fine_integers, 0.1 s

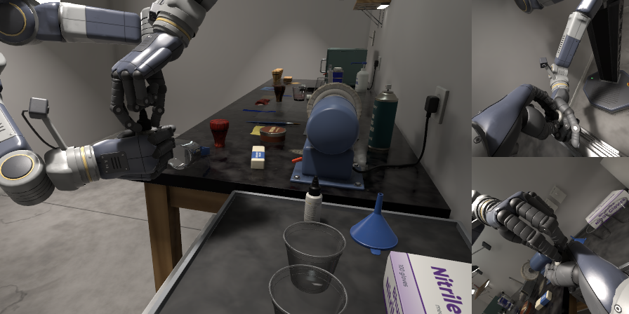R 474 129 179, 23 97 8, 97 -23 7, 0, tips 21 55 116, 20 40 74, 5 36 71, -10 32 67, -19 27 79. L 462 68 212, 2 2 -100, 56 83 3, 19, tips 15 -29 124, 24 -63 125, 7 -62 125, -10 -40 66, -21 -39 60. Camera 754 -383 342, -27 90 -35, 96 29 0
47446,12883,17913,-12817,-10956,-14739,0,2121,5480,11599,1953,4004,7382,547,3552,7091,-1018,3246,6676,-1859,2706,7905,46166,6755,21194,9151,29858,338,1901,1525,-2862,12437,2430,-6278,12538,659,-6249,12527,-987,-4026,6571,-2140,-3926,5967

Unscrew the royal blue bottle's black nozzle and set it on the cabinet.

47426,12842,17935,-12824,-10957,-14745,0,2098,6024,11333,1960,3827,6993,555,3641,6705,-1086,3482,6446,-1736,2665,7877,46215,6810,21132,8290,30064,432,354,1525,-3196,12390,2378,-6289,12496,609,-6208,12487,-991,-4043,6572,-2119,-3923,5973
